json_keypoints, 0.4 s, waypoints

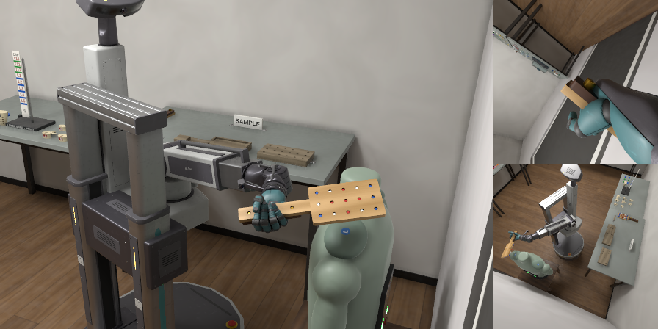R -230 -660 1122, -71 -36 60, -45 -43 -78, 0, tips 19 45 114, 19 32 73, 5 28 75, -5 29 66, -16 30 88. Base. Camera -989 -1329 1673, 67 62 -40, 69 -73 2
{"arm": {"points": [-144.7, -616.2, 1049.5, -225.5, -655.3, 1129.8, -234.4, -664.0, 1114.1], "thumb": [18.6, 44.8, 114.1], "index": [19.2, 31.5, 73.5], "middle": [5.5, 28.3, 74.6], "ring": [-5.3, 28.8, 65.6], "little": [-15.5, 29.6, 88.3]}, "base": [0.0, 0.0, 0.000]}

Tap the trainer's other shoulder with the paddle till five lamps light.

{"arm": {"points": [-146.7, -615.8, 1055.1, -228.3, -653.8, 1135.0, -237.1, -662.6, 1119.4], "thumb": [18.6, 47.7, 113.1], "index": [19.1, 31.7, 73.0], "middle": [5.5, 28.3, 74.3], "ring": [-4.7, 29.9, 63.3], "little": [-14.5, 28.1, 86.8]}, "base": [0.1, 0.0, 0.000]}
